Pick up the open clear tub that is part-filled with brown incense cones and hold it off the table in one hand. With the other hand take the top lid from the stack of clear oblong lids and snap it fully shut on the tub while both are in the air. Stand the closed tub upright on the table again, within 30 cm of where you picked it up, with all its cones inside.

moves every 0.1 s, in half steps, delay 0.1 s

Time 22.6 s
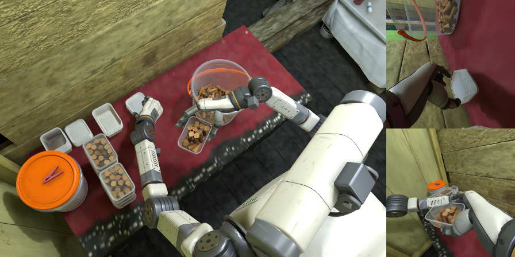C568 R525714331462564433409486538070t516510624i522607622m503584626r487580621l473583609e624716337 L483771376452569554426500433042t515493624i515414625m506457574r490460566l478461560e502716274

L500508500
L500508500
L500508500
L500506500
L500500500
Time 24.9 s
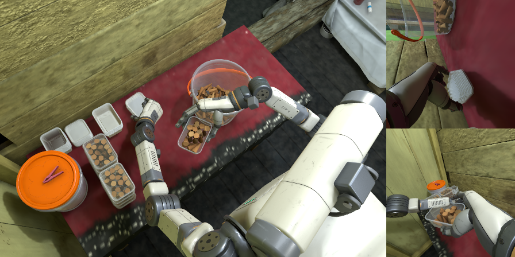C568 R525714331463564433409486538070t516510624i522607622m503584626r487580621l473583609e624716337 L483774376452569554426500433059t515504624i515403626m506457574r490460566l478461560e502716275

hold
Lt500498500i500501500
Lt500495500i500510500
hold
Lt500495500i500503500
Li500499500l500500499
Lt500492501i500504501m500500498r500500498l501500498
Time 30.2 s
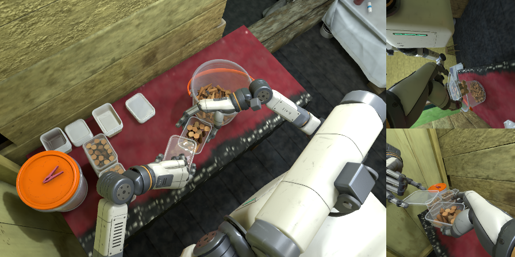C568 R525714331458561432410481538070t516510624i522607622m503584626r487580621l473583609e626717334 L512700304521570569404500529051t515498624i515409625m506455562r490458556l478459551e476694224

L508512523500512500500
L503506512
hold
L500500500
hold
L502502502
L505506509502502498500
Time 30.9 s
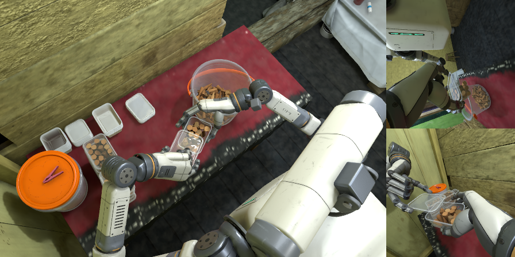C568 R525714331458560432410480538070t516510624i522607622m503584626r487580621l473583609e626717334 L515703309528570566408500539051t515498624i515409625m506455562r490458556l478459551e475698232

L511510515506502499500
L516516524508502499500
L521518528510504497500
L521516534508502499500
L519510534506500501500
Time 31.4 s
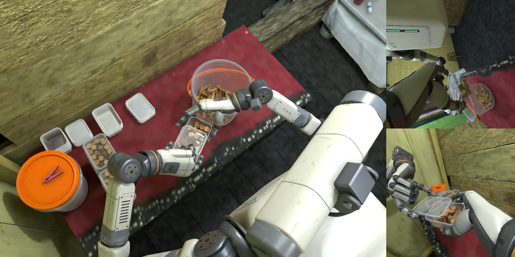C568 R525714331458560432410480538070t516510624i522607622m503584626r487580621l473583609e626717334 L518706314530565569409499540051t515498624i515409625m506455562r490458556l478459551e477702235

L515506530
L512504525
L508502519
L505500513
L503500506
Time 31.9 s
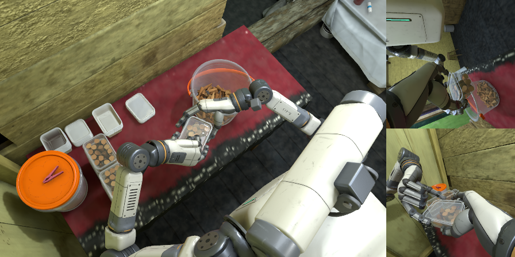C568 R525714331458560432410480538070t516510624i522607622m503584626r487580621l473583609e626717334 L522707321530564571409498540051t515498624i515409625m506455562r490458556l478459551e479705243

hold
hold
hold
L498502498498500500500
L496504498
L496506498
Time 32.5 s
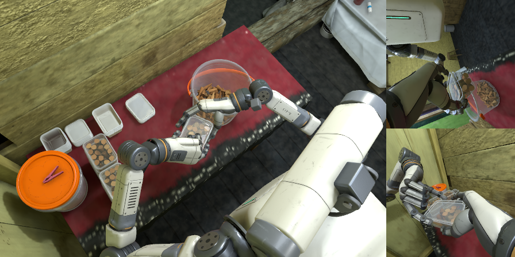C568 R525714331458560432410480538070t516510624i522607622m503584626r487580621l473583609e626717334 L522708322530564571409499540051t515498624i515409625m506455562r490458556l478459551e479705244

L498506500
hold
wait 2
Lt500496500i500505500
Lt499500500i500501500
Lt500502500i500498500
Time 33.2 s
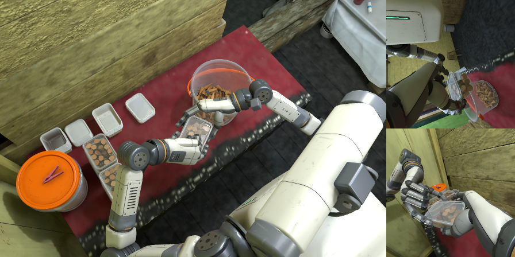C568 R525714331458560432410480538070t516510624i522607622m503584627r487580621l473583609e626717334 L522709322530564570409499540051t515498624i515408625m506455562r490458556l478459551e479705243

Lt500504500i500496500
Lt500510500i500490500m500501503r500501502l500501501
Lt500511499i500489499m500501506r500503503l501502505
Lr500501506l500501504
Lm500500506r500501504l500501503
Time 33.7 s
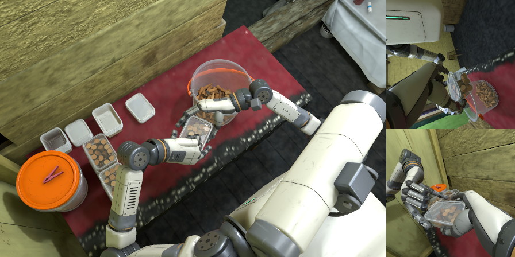C568 R525714331458560432410480538070t516510624i522607622m503584627r487580621l473583609e626717334 L522709322530564571409499540067t514509624i515397625m506456565r490459558l478460552e479705243

Lm500500505r500500503l500501504
Lt501500500m500501505r500500502l501501504
Lr500500502
Lr500500502
Lr500500502l500500501
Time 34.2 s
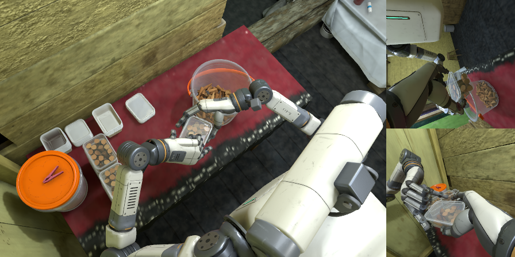C568 R525714331458560432410480538070t516510624i522607622m503584627r487580621l473583609e626717334 L522709322530564571409499540069t515511623i515396624m506457573r490460563l479461559e479705243

Lr500500502
L500498498
L499494494
L495486489
L493478485
L492478483
L493482485
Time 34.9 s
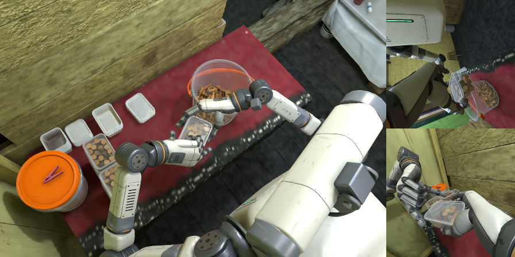C568 R525714331458560432410480538070t516510624i522607622m503584627r487580621l473583609e626717334 L521706320530564571409499540069t515511623i515396624m506457574r490460566l478461560e478704242

L497488490
L498494496
hold
hold
Lm500500501
Li502498500m499499512r500501505l501500501
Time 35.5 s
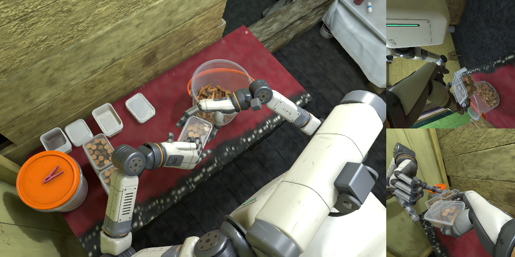C568 R525714331458560432410480538070t516510624i522607622m503584627r487580621l473583609e626717334 L520703318530564570409498540069t515511623i515396624m506457574r490460566l478461560e477702240

Lt500501500i504498500m498485535r499499525l501502514
Li505498500m498463546r496474550l499490538
Li504499500m499443536r497442549l493458546
Lm500458515r499442528l492438527
Lm500475501r501459504l495450505
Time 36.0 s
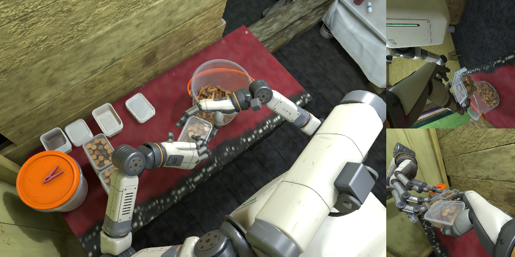C568 R525714331458560432410480538070t516510624i522607622m503584627r487580621l473583609e626717334 L520703318530564570409498540094t515512623i521394624m504411626r487421623l475437607e477702240

Lm500489499r501482497l499473493
Lm500493500r500492498
L498500496498498496500t500489501i500512501m500506500r500510499l500504502
L495502489499496488500t500491501m500512500
L490502483498494478500t500493500i500506500m500511500r500510500l500506503
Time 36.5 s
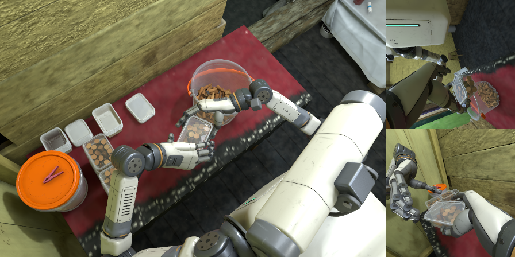C568 R525714331458560432410480538070t516510624i522607622m503584627r487580621l473583609e626717334 L520703317531564570408501540090t515506624i521402626m504399625r488401622l472401605e477702240

L488502477499492470500t500495500i500503500
L488504475499490466500t500487501i500507501m500503500l500502501
L490506475497488466500t500497500i500501500m500501500
L492508481497488466500i500500499
L495512489497490466500i500498499
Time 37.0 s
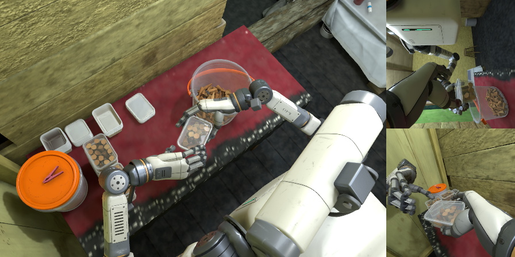C568 R525714331458560432410480538070t516510624i522607622m503584627r487580621l473583609e626717334 L517704311542554573409528531072t515496625i521408626m504408625r488407622l472406607e482705227

L498516498497490468500
L500518500497490468500
L502516500499490466500
L502516498499490466500
L502516498497490468500
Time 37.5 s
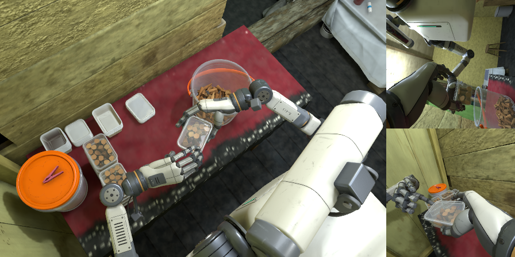C568 R525714331458560432410480538070t516510624i522607622m503584627r487580621l473583609e626717334 L517707310550540577421557523075t515498624i521408625m504408625r488407622l472406607e492711221

L502516500497490468500
L502518500497490466500
L502518500497490466500e535514489
L502516500497490466500
L502516500497490466500
